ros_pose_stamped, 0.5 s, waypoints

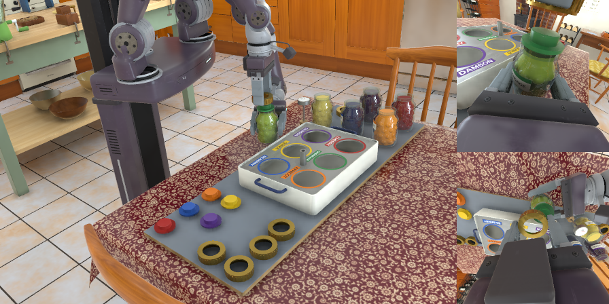R 393 -96 183, -1 -2 -100, -1 100 -2, 58. L 394 -83 73, 17 -97 -17, -98 -18 0, 71. Base. Camera 796 -1200 660, -38 79 -48, 92 38 -10
right_pose: {position: {x: 0.3928, y: -0.0964, z: 0.1830}, orientation: {x: 0.007, y: -1.000, z: 0.009, w: 0.003}}
right_gripper: {position: 0.0582}
left_pose: {position: {x: 0.3942, y: -0.0835, z: 0.0730}, orientation: {x: 0.586, y: -0.492, z: 0.494, w: 0.412}}
left_gripper: {position: 0.0712}
base: {forward: 0.0000, left: 0.0000, turn_left: 0.000}

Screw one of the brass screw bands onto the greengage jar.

right_pose: {position: {x: 0.3898, y: -0.0731, z: 0.1614}, orientation: {x: 0.046, y: -0.999, z: 0.003, w: 0.004}}
right_gripper: {position: 0.0470}
left_pose: {position: {x: 0.3938, y: -0.0835, z: 0.0742}, orientation: {x: 0.584, y: -0.491, z: 0.496, w: 0.414}}
left_gripper: {position: 0.0580}
base: {forward: 0.0000, left: -0.0001, turn_left: 0.000}
